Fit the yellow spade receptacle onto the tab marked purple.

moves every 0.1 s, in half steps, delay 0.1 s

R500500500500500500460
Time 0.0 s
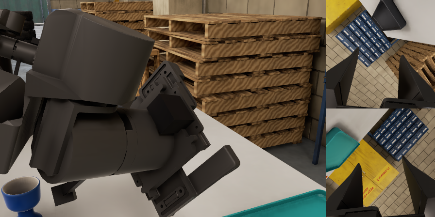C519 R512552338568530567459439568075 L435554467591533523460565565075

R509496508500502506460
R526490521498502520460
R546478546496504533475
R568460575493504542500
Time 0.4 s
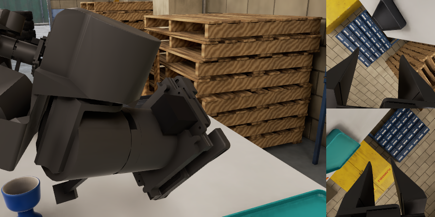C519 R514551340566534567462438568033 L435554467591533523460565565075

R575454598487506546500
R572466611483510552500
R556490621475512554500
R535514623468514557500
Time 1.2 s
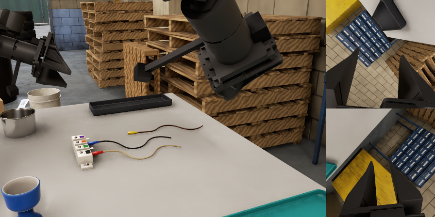C519 R531541382547566559483441579028 L435554467591533523460565565075

R454574626445514532500
R439584618443512527500
R419594606441512519500
R403602596439510513500
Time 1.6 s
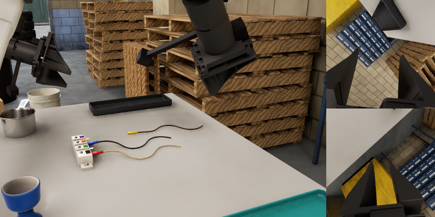C519 R525548406540580544489456589028 L435554467591533523460565565075

R388608582439508505500
R375612568439506499500
R368612547441504492500
R368606528443504487500
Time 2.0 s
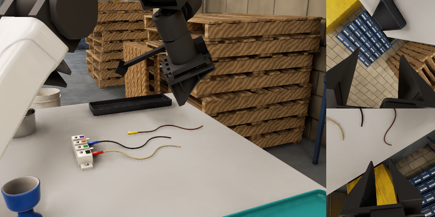C519 R508562424539588526487477596028 L435554467591533523460565565075

R385592508448504483500
R412572493458504482500
R445550480468504485500
R474530473
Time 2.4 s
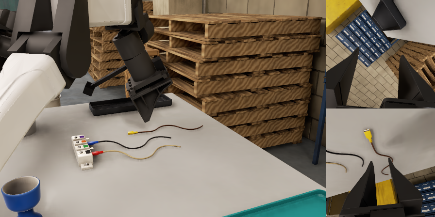C519 R490573428544589511484496599028 L435554467591533523460565565075

hold
hold
R512508492496506493500
R506498500502504493500
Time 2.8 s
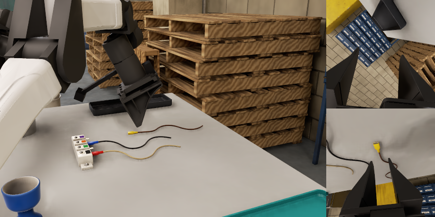C519 R489573426546589507485500599028 L435554467591533523460565565075

R502486508510502491500
R496488508511500488500
R494482506515500487500
R495470516
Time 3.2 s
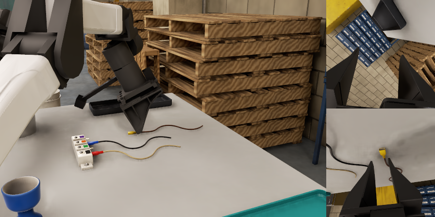C519 R488577423547588504485504599028 L435554467591533523460565565075

R495466525
R498468526
hold
hold
